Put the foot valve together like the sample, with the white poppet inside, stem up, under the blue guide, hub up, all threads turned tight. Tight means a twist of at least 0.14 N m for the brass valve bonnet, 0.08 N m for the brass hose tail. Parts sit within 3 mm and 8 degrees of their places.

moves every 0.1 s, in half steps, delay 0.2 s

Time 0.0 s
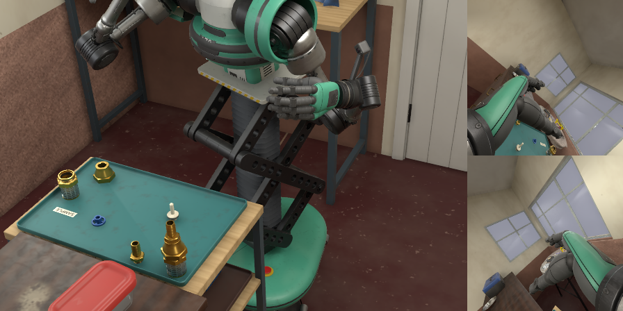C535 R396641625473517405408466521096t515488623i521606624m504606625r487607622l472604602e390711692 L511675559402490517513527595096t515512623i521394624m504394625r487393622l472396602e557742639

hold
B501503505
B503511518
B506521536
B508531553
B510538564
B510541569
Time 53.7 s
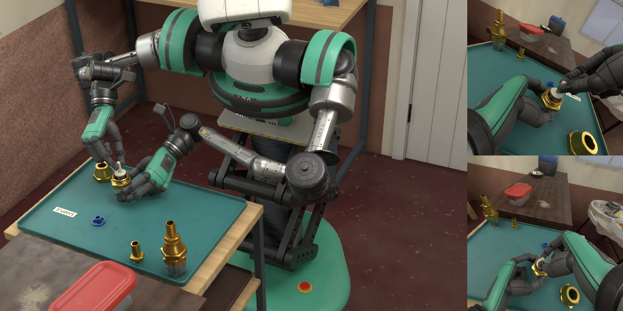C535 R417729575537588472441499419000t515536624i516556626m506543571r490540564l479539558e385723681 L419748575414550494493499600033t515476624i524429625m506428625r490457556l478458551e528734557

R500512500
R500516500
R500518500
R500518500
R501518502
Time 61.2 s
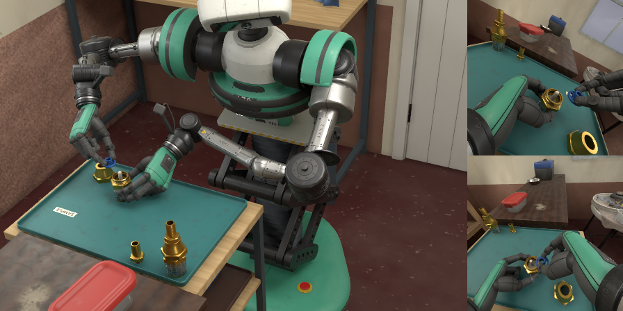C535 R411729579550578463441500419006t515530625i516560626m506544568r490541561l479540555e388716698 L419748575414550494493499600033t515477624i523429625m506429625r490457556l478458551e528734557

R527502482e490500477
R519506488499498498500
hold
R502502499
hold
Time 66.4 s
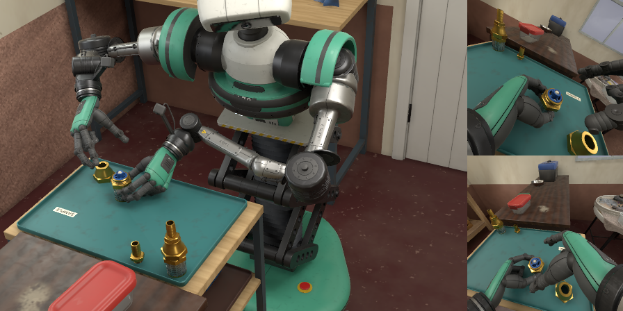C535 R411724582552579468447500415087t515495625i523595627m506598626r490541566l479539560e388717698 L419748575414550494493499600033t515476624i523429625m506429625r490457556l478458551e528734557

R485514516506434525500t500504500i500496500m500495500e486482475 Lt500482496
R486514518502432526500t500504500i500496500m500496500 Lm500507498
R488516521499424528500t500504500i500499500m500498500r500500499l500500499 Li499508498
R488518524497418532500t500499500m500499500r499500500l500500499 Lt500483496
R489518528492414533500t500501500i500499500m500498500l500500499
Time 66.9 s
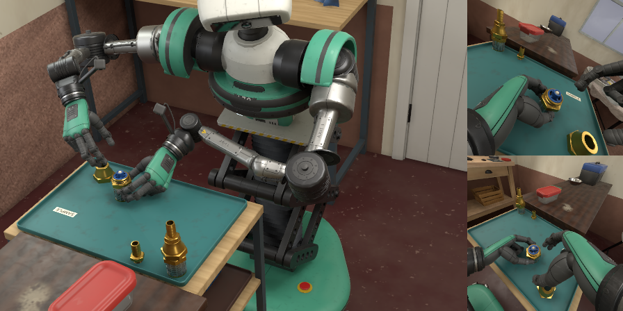C535 R408728587543590499499499400066t515506625i523587626m506588625r490541566l479539560e385716690 L419748575414550494493499600033t515477624i524429625m506429625r490457556l478458551e528734557

R487520530488414531500t500503500i500498500m500497500r500500499l500500499
R486520531483414528500t500499500i501500500m500499500r500500501l500500501
R486520531478416524500t500499500
R489522528479426518500t500499500i500501500
R491522524481438514500
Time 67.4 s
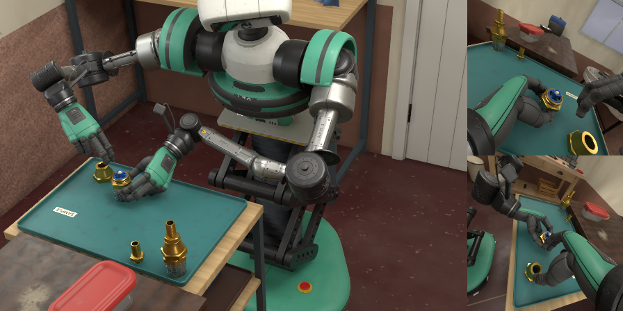C535 R403733595512599510567499426063t515507625i524586626m506586626r490540566l479539559e385723680 L419748575414550494493499600033t515477624i524429625m506429625r490457556l478458551e528734557

R494520515487458510500
R496518508492474506500
R498514504497488502500
hold
R500500500500500500500
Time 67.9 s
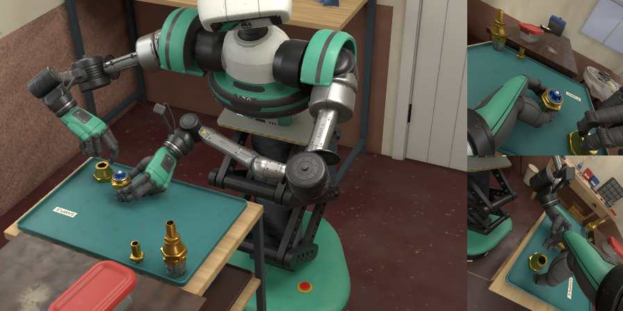C535 R401739599500600500592500460064t515507625i524586626m506586625r490540566l478539560e386725680 L419748575414550494493499600033t515477624i524429625m506429625r490457556l478458551e529734557

hold
hold
hold
R506510491500498500500m500499500
R511522482t500505500i500498500m500497500r500500499l500500499
R511536482t500501500m500499500r500499500l501500500
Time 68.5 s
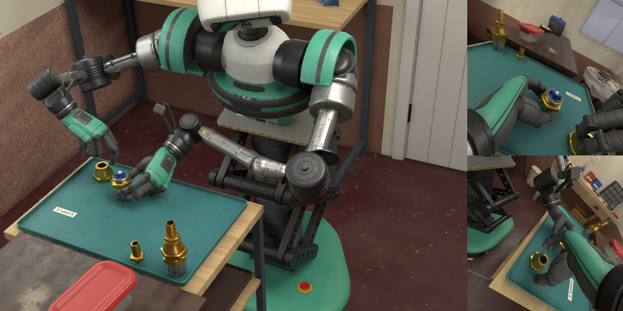C535 R401740598500600500592500461064t515507625i524586626m506586625r490540566l478539560e386725679 L419748575414550494493499600033t515477624i524429625m506429625r490457556l478458551e529734557

R509544488t500503500m500498500r500500499
R504542495t500499500m500501500r500500501
R502534499t500501500i500498500m500497500r500501500
R500520500t500507500i500492500m500492500r500500501
Rt500511500i500488500m500488500r500500499
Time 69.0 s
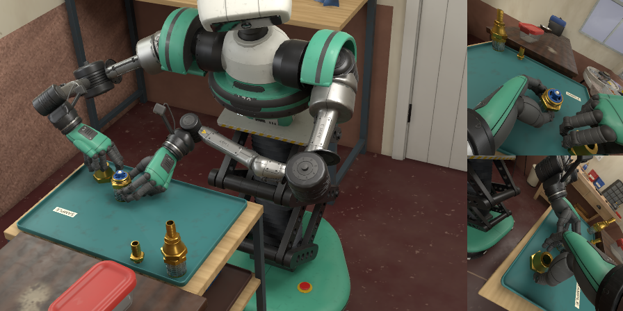C535 R403750595500600500592500461059t515510625i524584626m506584626r490540566l479539560e387729679 L419748575414550494493499600033t515477624i524429625m506429625r490457556l478458551e528734557

Rt500510500i500493500m500494500r500499500
Rt500498500i500495500m500496500
Rt500508498i500496499m500495498r500500499l500500499
Rt501518496i499491498m500491497r500500497l500500497
R500500500t502528494i499489498m500488496
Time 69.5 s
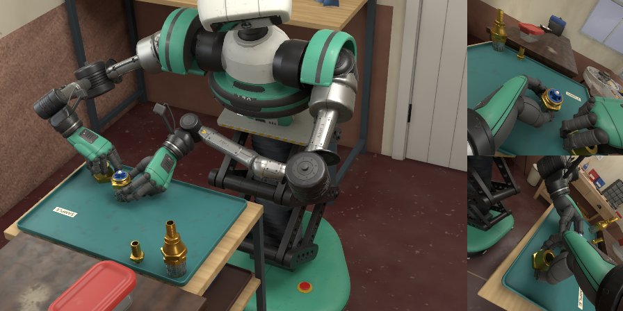C535 R403751595500600500592500461044t515515624i524574625m506574625r490540566l479539559e387729679 L419748575414550494493499600033t515477624i524429625m506429625r490457556l478458551e529734557

Rr500500497l501500497
Rt502527494i499487497m499486496r500500497
Rr500500497l501501498
Rt502525494m499487496r500500497l500500498
Rt502524495i499488498m500488497r500500497l500500498
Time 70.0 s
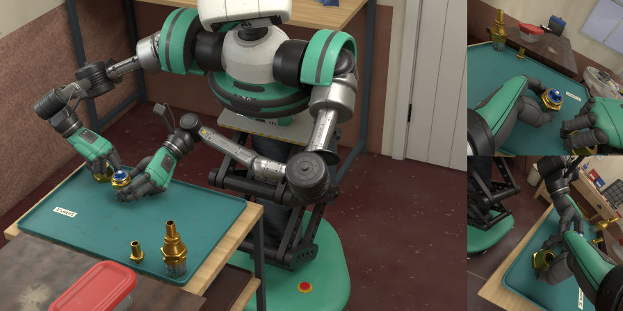C535 R403751595500600500592500461042t515516624i524574625m506574625r490540561l479539555e387729679 L419748575414550494493499600033t515477624i524429625m506429625r490457556l478458551e529734557

R500496500t502523495i499489498m500489497l500500498
R500484500r500501498l500501498
R500466500t501522496i499490498
R503438498500502500500t501521496m499489497r500501499l500501499
R507418492500506500500t501520496m499490497r500501499l500501499
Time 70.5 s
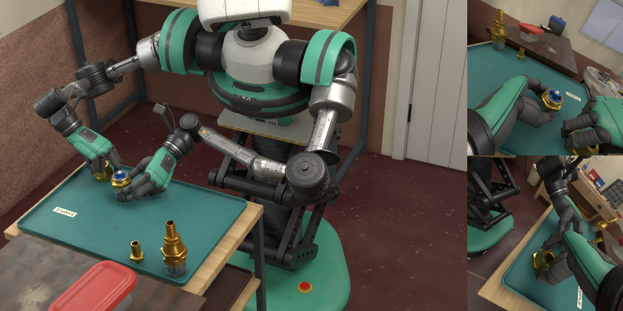C535 R402748595500600500592500461043t515516624i524574625m507574625r490540558l479540552e387729678 L419748575414550494493499600033t515477624i524429625m506429625r490457556l478458551e529734557

R519418476500508500500
R533430455500512500500
R551450434500516500500r499501499 Lt501483496
R558466424500518500500
R555480431498516501500
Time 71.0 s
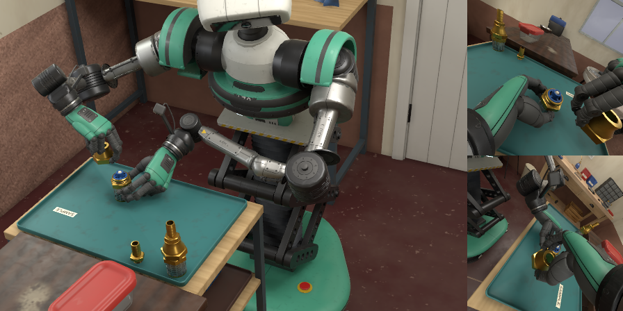C535 R409730587500600500588500453043t515516624i524574625m506574625r490541557l478541551e386727665 L419748575414550494493499600033t515477624i524429625m506429625r490457556l478458551e528734557

R545492443498514501500r500502499
R528506464498510501500
R514512482499506498500
R505510494
hold
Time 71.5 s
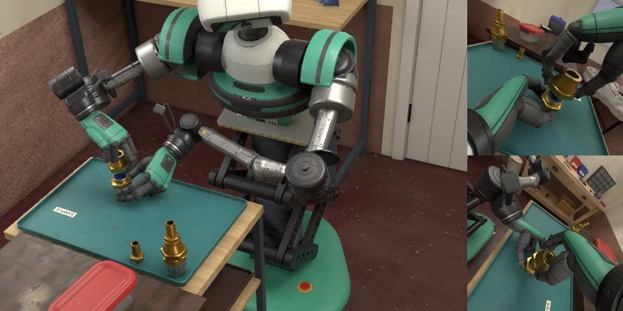C535 R418730574500600500583500444043t515516624i524574625m506574625r490543556l478541551e388728653 L419748575414550494493499600033t516477624i524429625m506429625r490457556l478458551e528734557

hold
hold
hold
R497508502
R494520505
R494522505
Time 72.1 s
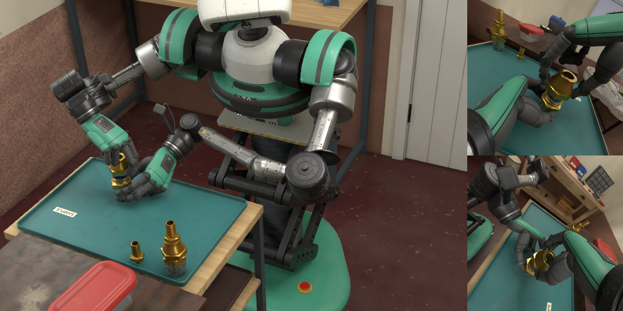C535 R418732574500600500583500444043t515516624i524574625m506574625r490543556l478541551e388728654 L419748575414550494493499600033t516477624i524429625m506429625r490457556l478458551e529734557

R497518502
R500514500
R500512500
R500506500
hold
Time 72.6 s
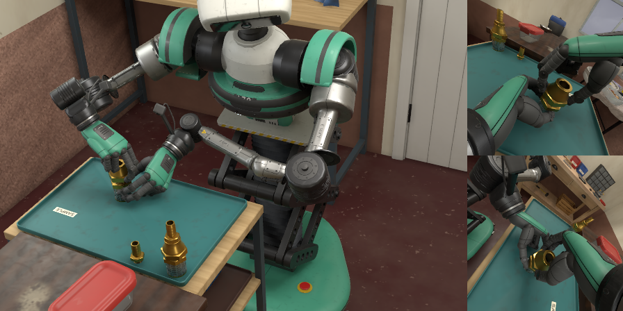C535 R417736575500600500583499444043t515516624i524574625m506574625r490543556l478541551e389730656 L419748575414550494493499600033t516477624i524429625m506429625r490457556l478458551e529734557

Rt502521496
hold
hold
R501504502501532502500
R501504502501566502500e489492551
R500502503500592500500
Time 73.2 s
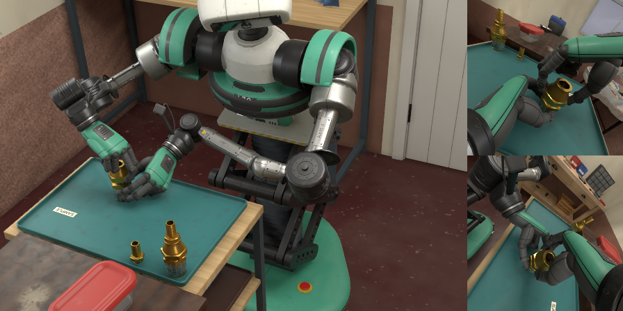C535 R417736574500600500579500438043t515516624i524574625m506574625r490543556l478541551e388730658 L419748575414550494493499600033t516477624i524429625m506429625r490457556l478458551e529734557

R500502503500604500500
R501502502500610500500t503522496i498489498m500489497
R501502502500612500500
R501500502500614500500
R503500500502614499500
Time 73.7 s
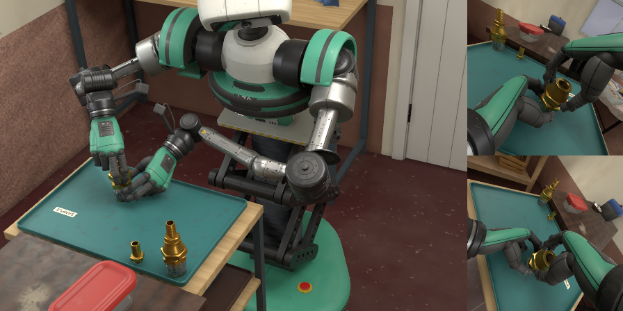C535 R417736574500600500502500400043t515516624i523574625m506574625r490543556l478541551e386727667 L419748576414550494493499600033t516477624i524429625m506429625r490457556l478458551e529734557

R504500502502614499500e509494418
R506500501500610500500e501460414
R506500501501594502500e489412428
R504502502503576500500e483376450 Lt499482495
R500502503503566500500e490364463
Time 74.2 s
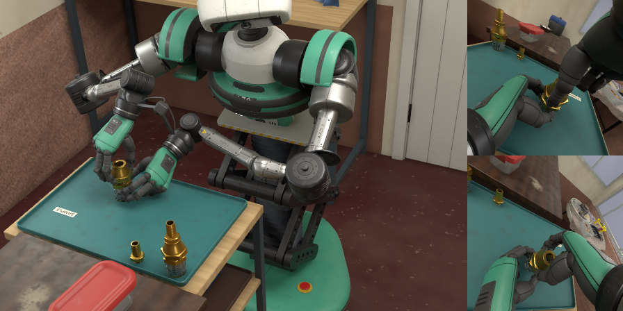C535 R417736574500600499420499440042t514517624i523574625m506575625r490543556l478541551e386720650 L420748575414550494493499600033t516477624i524429625m506429625r490457556l478458551e529734557

R500502503503568500500e504364459
R501504502503580498500e523366450 Lt500481495
R498502501502592499500e539380443
R497502502503604500500e549396443
R497502502503610500500e553418445 Lt500480495i499509498m499508498
